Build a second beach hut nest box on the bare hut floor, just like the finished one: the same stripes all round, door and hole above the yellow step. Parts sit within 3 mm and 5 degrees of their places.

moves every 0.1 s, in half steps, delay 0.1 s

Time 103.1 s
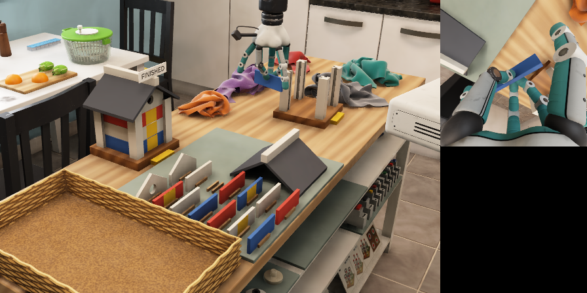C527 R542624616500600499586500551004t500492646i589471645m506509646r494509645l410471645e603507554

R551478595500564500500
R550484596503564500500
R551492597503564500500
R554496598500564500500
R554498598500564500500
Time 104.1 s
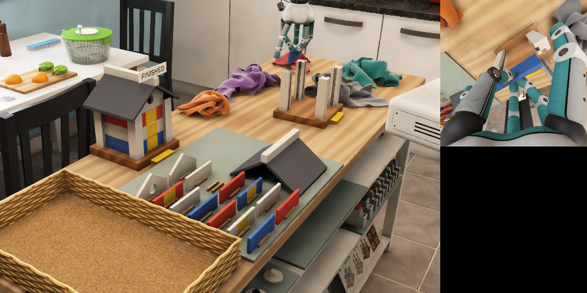C527 R566623663500600499587499450004t500492646i589471645m506509646r494509645l410471645e611525579

R504512502
hold
R501500499
hold
hold
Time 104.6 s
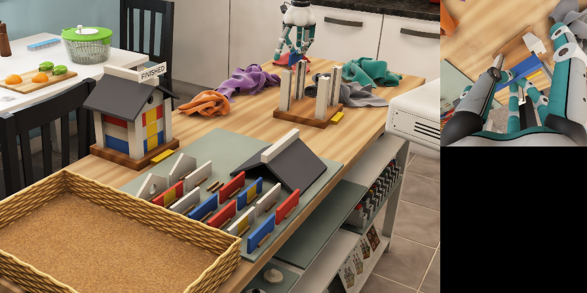C527 R566625664500600500586500449004t500492646i589471645m506509646r494509645l410471645e611525579

hold
R500500497500500497500t500526480m488477482r512478483
R499504499499500496500
R499506499499500496500
R500506500499500496500
R500502500
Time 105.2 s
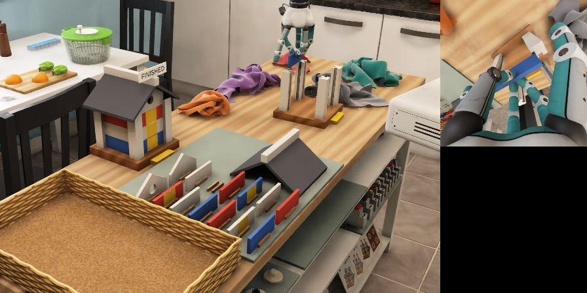C527 R566626664503600499586497449004t500491646i589471645m506509646r494509645l410471645e609528580

R501504499
R503506497
R501508499
R501506499
R501504499
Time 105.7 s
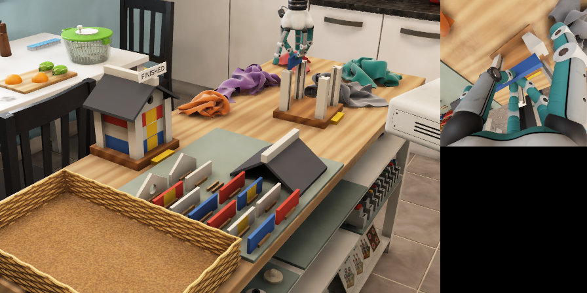C527 R565628664503600499586496449004t500491646i589471645m506509646r494509645l410471645e609529581

hold
hold
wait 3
R503498497
hold
hold
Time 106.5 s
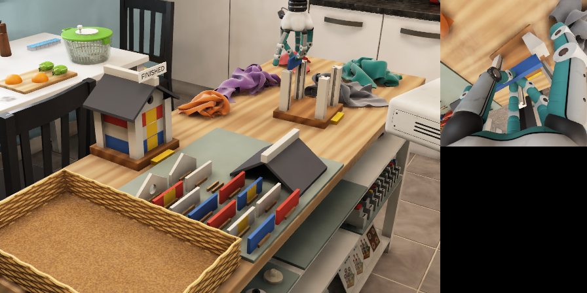C527 R566629664503600499586496449004t500491646i589471645m506509646r494509645l410471645e609529581

hold
R501512499t500522485m491480486r509481487l501500500
R500530497499500499500t500517489m494484490r506485491
R500546497496500493500t500514491m495486491r504487492
R501552499493500487500t500512492m496488493r503489494
R501556499492500486500t500511493m497490494r502491495
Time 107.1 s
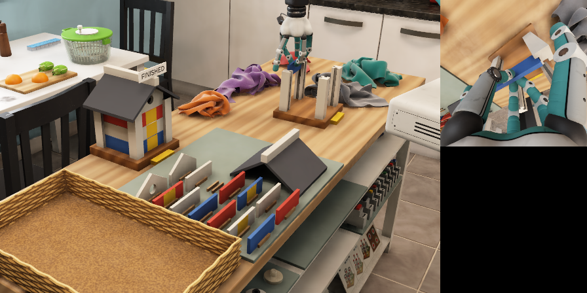C527 R565636663507600496586492449005t500490646i589471645m507509646r493509646l412471645e606536584

R501558499490500487500t500510494m498491495
R501558499495498491500t500509495r501492496
R504558499m499491496r501493496
R503556497500500500500t500508496m499492496
R503554497r501493497
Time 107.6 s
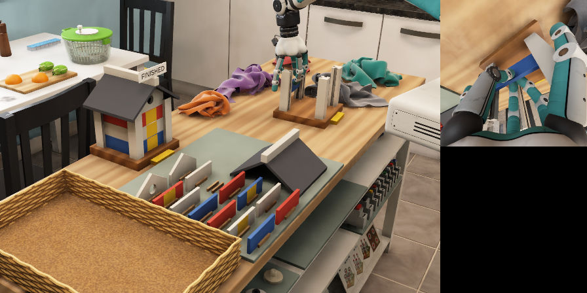C527 R566652663515598492585483451006t500490646i589471645m507509646r493509646l412471645e603551588

R501540499
R501524499t500506497m499494497r501495498
Rt500502499m500498499r500498499
R503500497t500499500m500501500r500500499
Rr500501500
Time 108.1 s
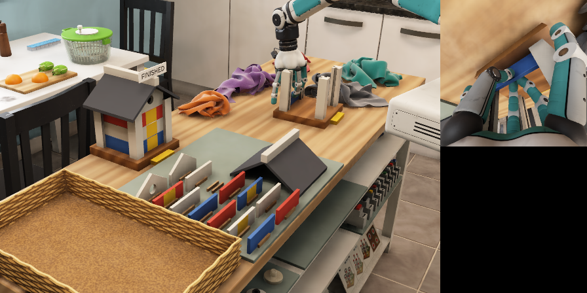C527 R565660663515598491585483450007t500489647i589471645m507510646r493510646l412471645e602555589

Rm501501500r499501500
Rt500499500
Rt500497499i502499499m502502499r498503499l498499499
Rt500493499i509497495m503504500r497504500l491497495
Rt500495499i513496493l484495491
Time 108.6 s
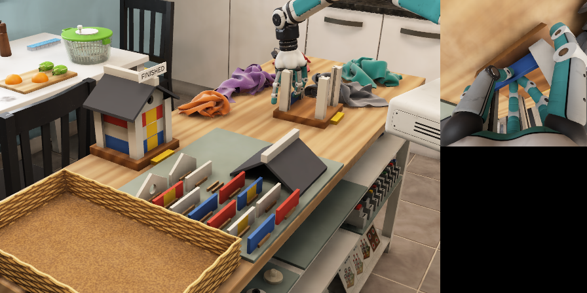C527 R566660663515598491585483450012t500486647i589471645m509511646r491512646l411471645e602555589

Rt500497500i517494490l484495490
Ri512496492r500501500l485495490
Ri511496492l490497492
Ri507498494l493498494
hold
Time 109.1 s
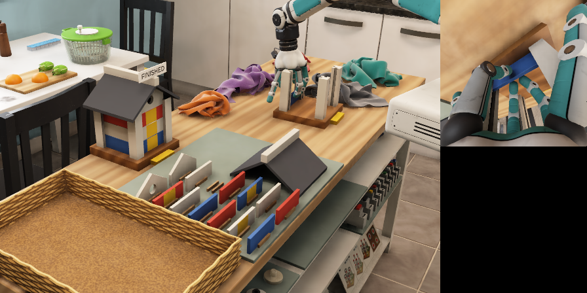C527 R566660663515598491585483450020t500482646i609465633m511515647r490515646l390464632e602555589

Rl498499498
hold
R501488499
R501476499
R501456499
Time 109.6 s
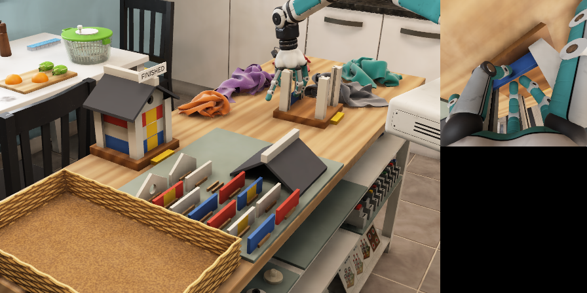C527 R566658663515599491585483450020t500482646i613464629m511515647r490515646l388463629e603553588

R503440497
R501428499
R501426499
R501426499
R500428492500496500500t500498500m501501500r499501500
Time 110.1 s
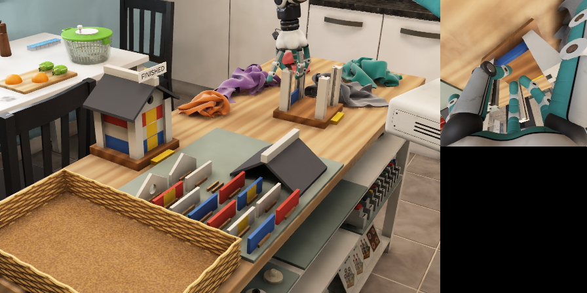C527 R565640663515599492585483450020t500482646i613464629m511515647r490515646l388463629e604543586

R494434462499478501500
R486442430496460504500
R481456408496448504500
R480472398497444506500
R476486393494444506500
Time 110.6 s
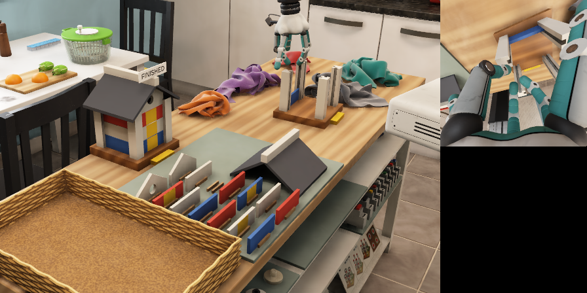C527 R561627645514599495598485485023t500480646i613464629m512516647r489516646l388463629e605521572

R477494392494446506500
R477498392496446504500
R477498392496444504500
R477498392494444506500
R477498392494444506500
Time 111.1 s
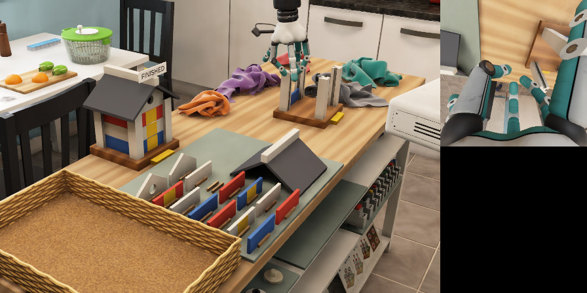C527 R554627612511599498590491543023t500480646i613464629m512516647r489516646l388463629e605506556

R480498392496444504500
R480498392494444503500
R479498393494446503500
R477498395496446504500
R477498392496444504500
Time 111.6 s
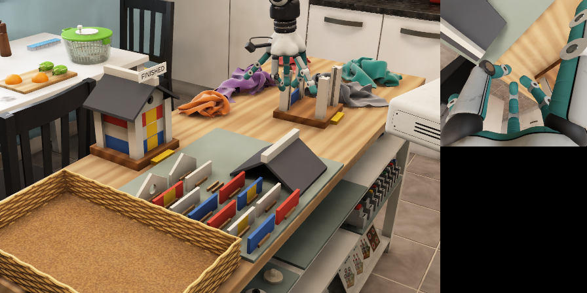C527 R548627586509600500560494580023t500480646i613464629m512516647r489516646l388463629e606499541

R479498391496444504500
R479498393496444504500
R479498393494444503500
R479498393494446503500
R479498393496446504500
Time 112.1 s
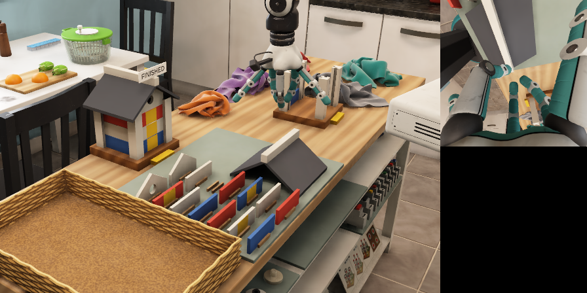C527 R541627556506600501511498599023t500480646i613464629m512516647r489516646l388463629e607495528

R479498393496444504500
R479502393497444503500
R480516400497444503500
R481532410494444503500
R484552422494444503500
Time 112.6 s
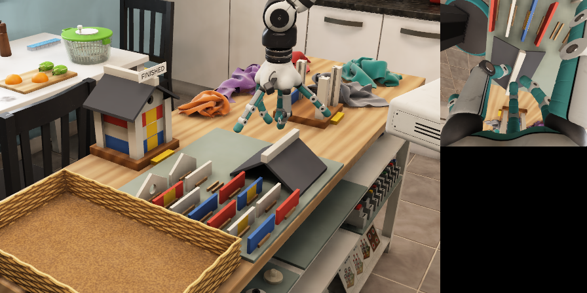C527 R535630528503600501459500591023t500480646i613464629m512516647r489516646l388463629e604495519

R486568430497444503500
R489582436498444504500
R490586440498448504500
R493582455497458503500
R495568469497472503500
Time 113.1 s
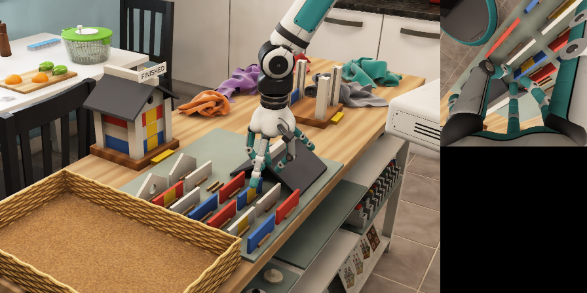C527 R531652511501600501420500561023t500480646i613464629m512516647r489516646l388463629e588505512

R499540484499486501500
hold
hold
hold
hold
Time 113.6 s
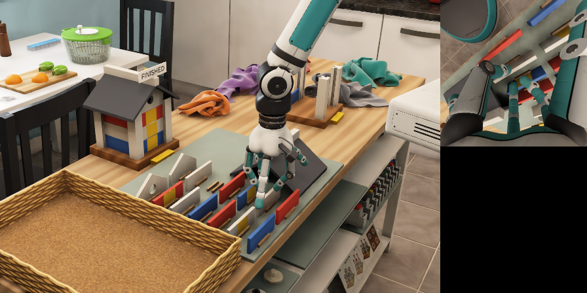C527 R531657509501600500417500556023t500480646i613464629m512516647r489516646l388463629e585508511

hold
R501498501
hold
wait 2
R504514502500500503500
R504528502t500501500m499499500r500499500
